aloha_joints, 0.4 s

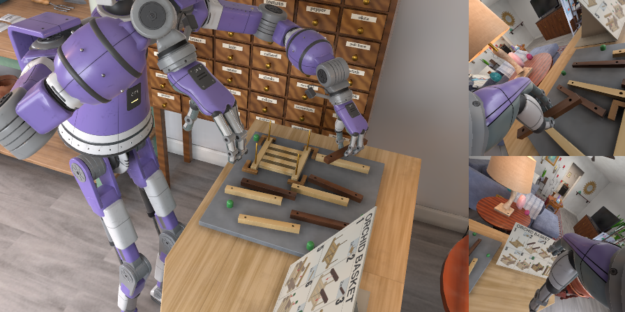R joints 111 51 -60 103 -106 100 -134, 491 -219 434, 0 0 -100, 100 0 0, 96, tips 15 -12 123, 21 106 124, 4 106 125, -13 107 122. L joints 70 61 -66 88 68 -47 10, 545 318 103, 1 1 -100, -96 29 0, 13, tips 15 -32 124, 24 -59 126, 7 -60 126, -10 -41 58. Torso joints 515. Base. Camera 903 -742 927, -45 64 -63, 81 59 3
[1.227, 1.072, -1.154, 1.542, 1.190, -0.828, 0.177, 0.14, 0.015, -0.032, 0.124, 0.024, -0.059, 0.126, 0.007, -0.060, 0.126, -0.010, -0.041, 0.058, 1.933, 0.888, -1.040, 1.795, -1.854, 1.747, -2.344, 1.00, 0.015, -0.012, 0.123, 0.021, 0.106, 0.124, 0.004, 0.106, 0.125, -0.013, 0.107, 0.122, 0.515, 0.000, 0.000, 0.000]

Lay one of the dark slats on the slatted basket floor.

[1.151, 1.317, -1.081, 1.758, 1.711, -0.883, -0.543, 0.00, 0.017, -0.047, 0.120, 0.023, -0.052, 0.123, 0.006, -0.052, 0.122, -0.010, -0.042, 0.056, 1.933, 0.888, -1.041, 1.795, -1.855, 1.748, -2.345, 1.00, 0.015, -0.012, 0.123, 0.021, 0.106, 0.124, 0.004, 0.106, 0.125, -0.013, 0.107, 0.122, 0.515, 0.000, 0.000, 0.000]
